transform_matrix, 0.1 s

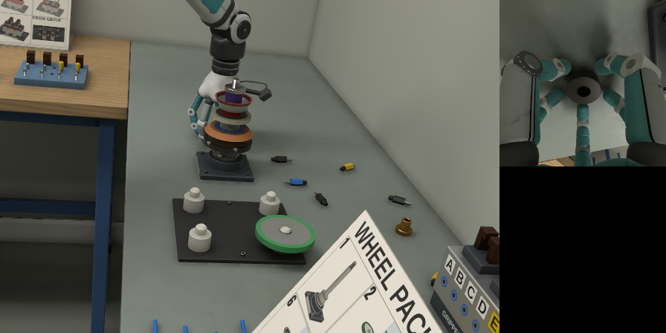R 731 195 838, 0 0 -100, -98 17 0, 58, tips 0 -37 146, 36 -11 146, 22 30 146, -22 30 146, -35 -11 146. Base. Camera 45 -884 1384, 53 73 -43, 84 -53 14
matrix: -0.173 -0.985 0.001 0.731 -0.985 0.173 0.002 0.195 -0.002 -0.001 -1.000 0.838; gripper: 0.058; thumb: 0.000 -0.037 0.146; index: 0.036 -0.011 0.146; middle: 0.022 0.030 0.146; ring: -0.022 0.030 0.146; little: -0.035 -0.011 0.146
base: 0.000 0.000 0.000

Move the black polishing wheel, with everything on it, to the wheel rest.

matrix: -0.182 -0.983 0.000 0.731 -0.983 0.182 0.001 0.195 -0.001 0.000 -1.000 0.843; gripper: 0.059; thumb: 0.000 -0.038 0.146; ring: -0.022 0.031 0.146
